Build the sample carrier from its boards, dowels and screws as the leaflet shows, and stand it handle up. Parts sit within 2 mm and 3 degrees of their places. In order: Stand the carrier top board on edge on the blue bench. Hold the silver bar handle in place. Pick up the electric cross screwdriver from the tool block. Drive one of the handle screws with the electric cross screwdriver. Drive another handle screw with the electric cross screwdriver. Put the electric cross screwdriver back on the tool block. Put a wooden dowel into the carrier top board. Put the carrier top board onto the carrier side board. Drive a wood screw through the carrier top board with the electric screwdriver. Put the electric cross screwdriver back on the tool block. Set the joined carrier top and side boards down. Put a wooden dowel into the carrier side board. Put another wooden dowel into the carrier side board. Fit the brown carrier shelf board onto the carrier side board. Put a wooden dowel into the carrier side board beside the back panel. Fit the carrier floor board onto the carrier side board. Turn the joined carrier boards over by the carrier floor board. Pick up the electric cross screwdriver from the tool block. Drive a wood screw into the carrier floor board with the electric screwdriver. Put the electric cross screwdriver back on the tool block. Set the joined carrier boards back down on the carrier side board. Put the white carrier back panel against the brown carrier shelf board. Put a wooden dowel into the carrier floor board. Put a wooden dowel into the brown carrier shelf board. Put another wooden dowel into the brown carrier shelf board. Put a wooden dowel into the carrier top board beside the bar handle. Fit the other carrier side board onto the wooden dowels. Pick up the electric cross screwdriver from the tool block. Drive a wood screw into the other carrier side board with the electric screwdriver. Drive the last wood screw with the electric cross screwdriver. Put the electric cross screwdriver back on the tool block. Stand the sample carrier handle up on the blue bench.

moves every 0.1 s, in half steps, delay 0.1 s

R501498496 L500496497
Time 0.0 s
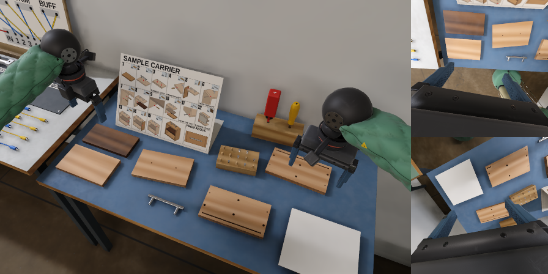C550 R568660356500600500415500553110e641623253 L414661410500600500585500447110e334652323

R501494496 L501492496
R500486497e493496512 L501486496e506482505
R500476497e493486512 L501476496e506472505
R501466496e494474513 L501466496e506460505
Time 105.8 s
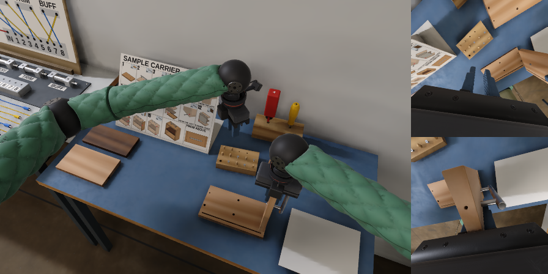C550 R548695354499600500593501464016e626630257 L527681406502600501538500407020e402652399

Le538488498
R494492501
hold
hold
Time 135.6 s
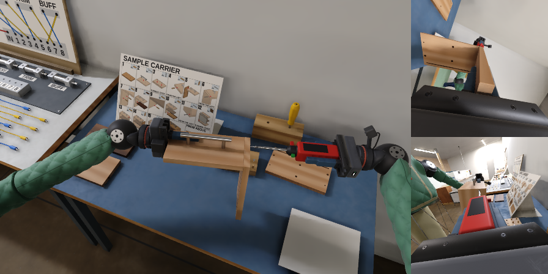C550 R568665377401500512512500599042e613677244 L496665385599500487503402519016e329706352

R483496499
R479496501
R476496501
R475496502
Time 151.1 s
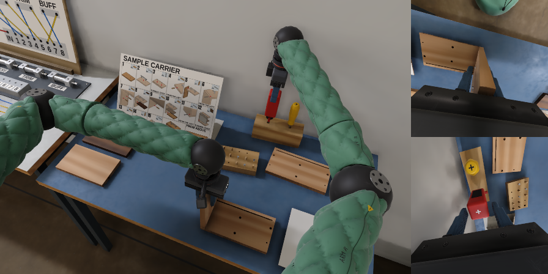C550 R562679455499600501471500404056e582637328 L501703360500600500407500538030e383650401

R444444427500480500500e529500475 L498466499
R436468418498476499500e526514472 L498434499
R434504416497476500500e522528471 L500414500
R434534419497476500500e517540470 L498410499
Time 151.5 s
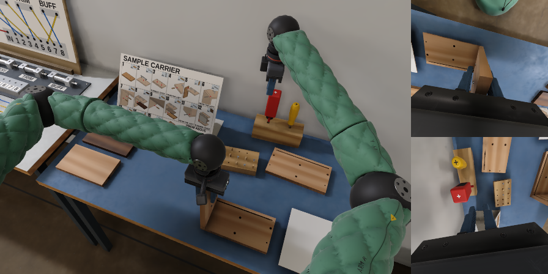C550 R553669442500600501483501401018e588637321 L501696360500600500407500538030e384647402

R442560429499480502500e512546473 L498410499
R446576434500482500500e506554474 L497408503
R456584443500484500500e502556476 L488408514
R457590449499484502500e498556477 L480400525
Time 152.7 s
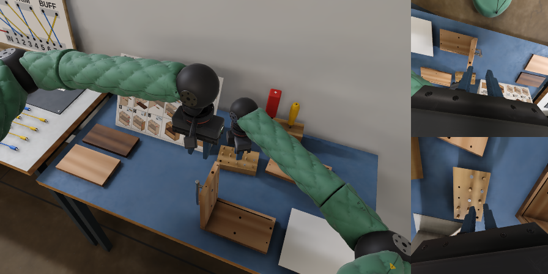C550 R529721412500600500514500401018e593665303 L496655368499600499407500538030e379621407

R498494499
hold
hold
hold
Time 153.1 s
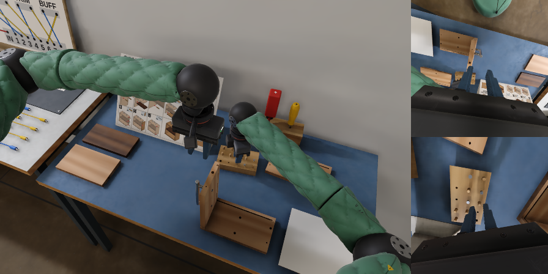C550 R529721412500600500514500401018e594665303 L496655368499600499407500538030e379621407

L497500500
R500498500
hold
hold
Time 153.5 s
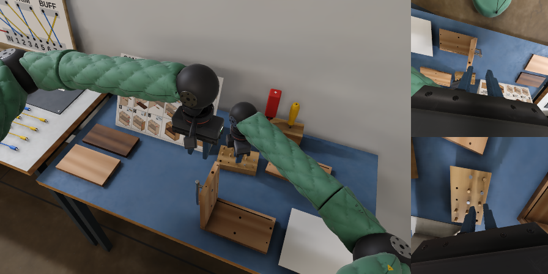C550 R529721412500600500514500401018e593665303 L496656368499600499407500538030e379622406

hold
R497514497
R495530496
R495536496
R497530497
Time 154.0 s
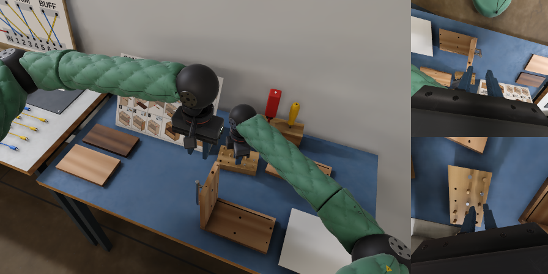C550 R529725412500600500514500401018e593668302 L496655368499600499407500538030e379621406

R498516499
R498504499
hold
R497496497500500500482
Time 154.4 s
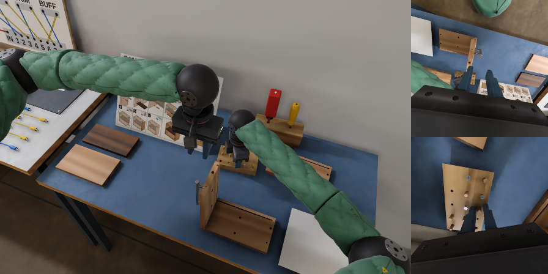C550 R529729412500600500514500401018e592669302 L496655368499600499407500538030e379621407

hold
hold
hold
hold
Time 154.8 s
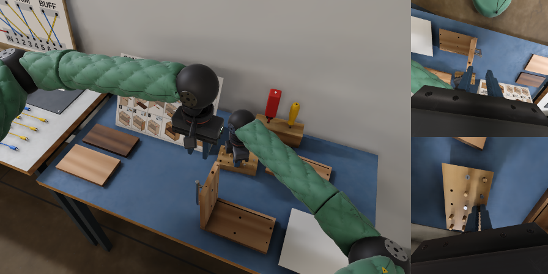C550 R529729412500600500514500401006e592669302 L496655368499600499407500538030e379621406

hold
R498476499
R498454499
R502440501
R506442502500498500500
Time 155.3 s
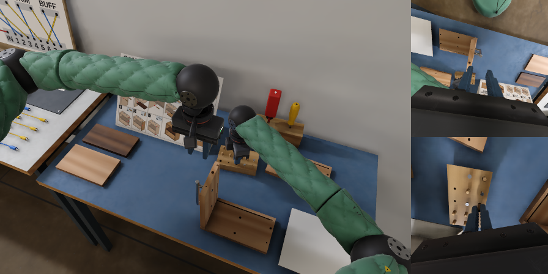C550 R529722412500600500514500401006e593666303 L496655368499600499407500538030e379621407

R527430515500494500500
R544426519500488500500
R542440481500482500500
R527462434500480500500e540480458 L498498499
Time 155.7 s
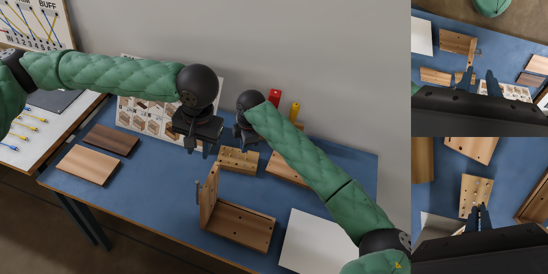C550 R535710415500600500520500402006e595661303 L496655368499600499407500538030e379621407

R508486403500482500500e543494442
R495504394500486500500
R482520394498490499500
R478526396498492499500
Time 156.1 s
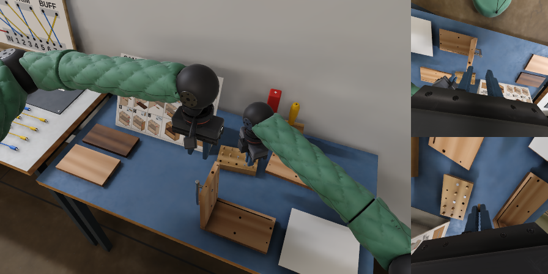C550 R536709392500600501532501405006e607659287 L496655368499600499407500538030e379622406

R474530397497492500500
R474530397499494502500
R474532397499494502500
R474536403500494500500
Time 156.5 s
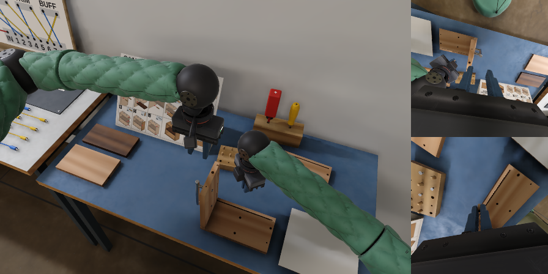C550 R532715371500600501536501407006e612662274 L496656368499600499407500538030e379622407

R479544428
R488546459
R493530484
R497510495
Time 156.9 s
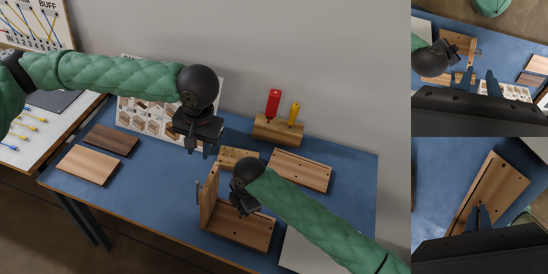C550 R529724361500600500538500408006e613666267 L496656368499600499407500538030e379622406

R498498499500498500500
hold
R498496499500500500500
R497498500
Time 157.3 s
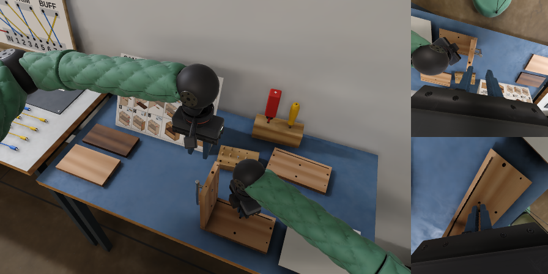C550 R529724361500600500539500408006e613666267 L496656368499600499407500538030e379622406

R496508499
R495520496
R497520497
R497512497
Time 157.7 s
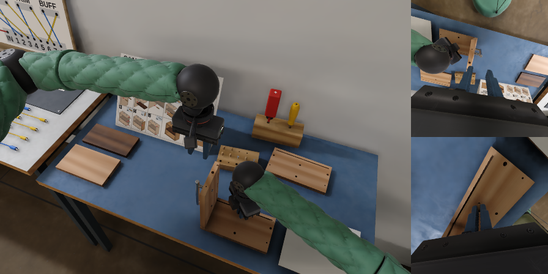C550 R529728361500600500538500408006e612667266 L496656368499600499407500538030e379622406

R498508499
R498508499
hold
R498502499
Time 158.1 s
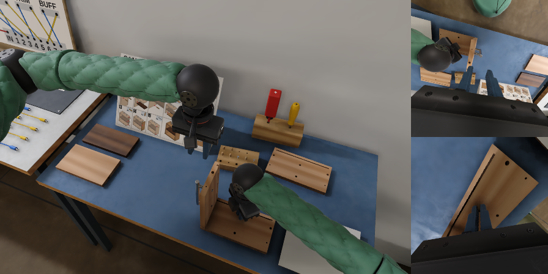C550 R529729361499600500538501408006e612668266 L496655368499600499407500538030e379622406

hold
hold
R501506498
R501514498e498502506
R503518497
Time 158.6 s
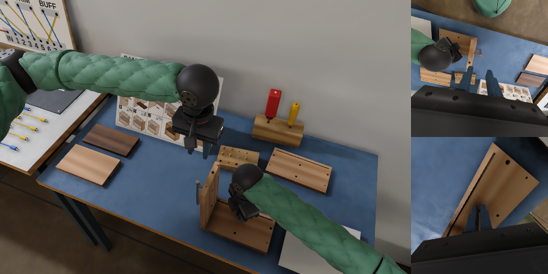C550 R529730361500600500539501408006e612668266 L496656368499600499407500538030e379622406

R503518497
R503518497
hold
hold
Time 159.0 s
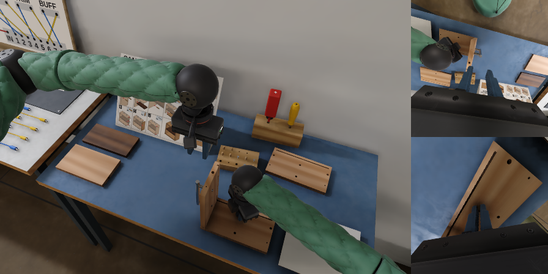C550 R529731361500600501539501408006e612668266 L496655368499600499407500538030e379622406

hold
R503506497
R503500497498500499510
R503498497
hold
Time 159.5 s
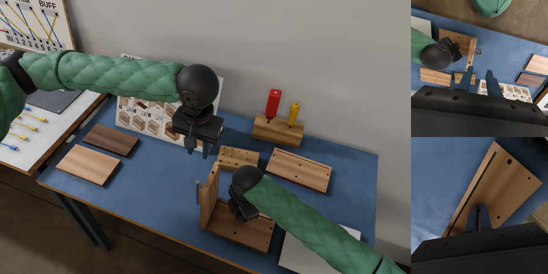C550 R529732361500600500539500408016e612668266 L496656368499600499407500538030e379622406

hold
hold
hold
hold
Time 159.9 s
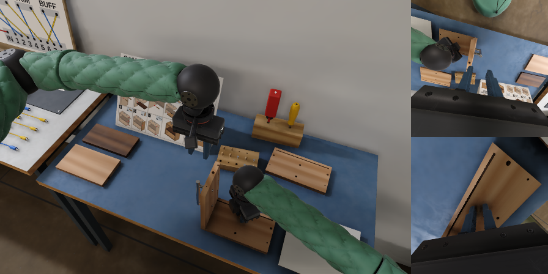C550 R529732360500600500539500408016e612668266 L496655368499600499407500538030e379622407

hold
hold
R497472500
R497446500
R501434508
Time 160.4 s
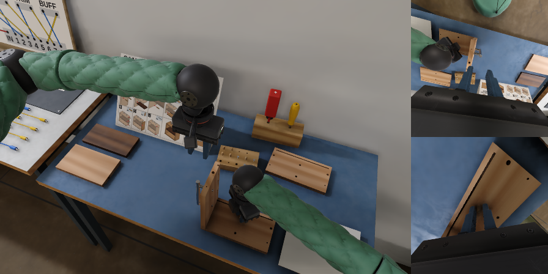C550 R529728361500600500539500408016e613666267 L496656368499600499407500538030e379622406

R505442522500504500500
R513456553500510500500
R523476582500514500500
R527486598500514500500
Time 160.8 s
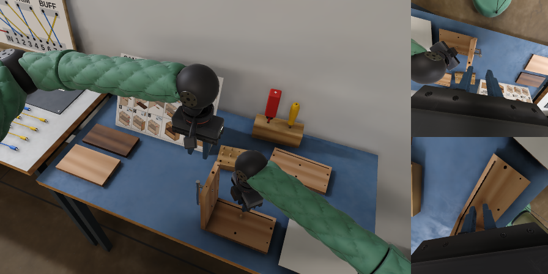C550 R531718368500600500534500406016e612663273 L496655368499600499407500538030e379622406

R528488601501516498500
R527486598501516498500
R527484596501516498500
R527486596501516498500e465492570
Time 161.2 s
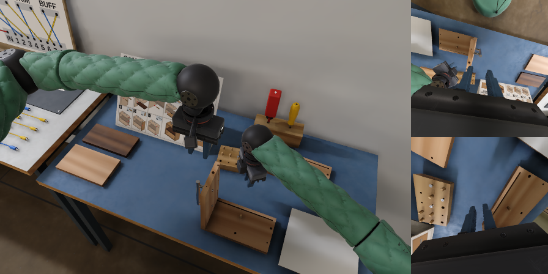C550 R538716389500600500524500403016e606663285 L496656368499600499407500538030e379622407

R527492596501516498500e464492569
R521516575501512498500
R511538543501506498500
R504534517
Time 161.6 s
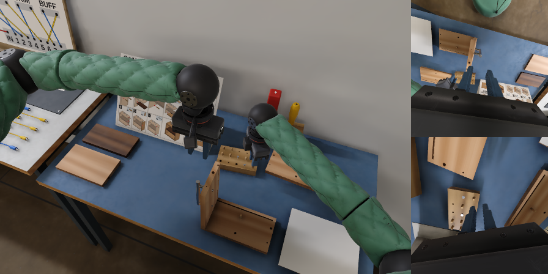C550 R543718407500600499514499401016e601662295 L496656368499600499407500538030e379622406

hold
hold
hold
R498498499500502500500
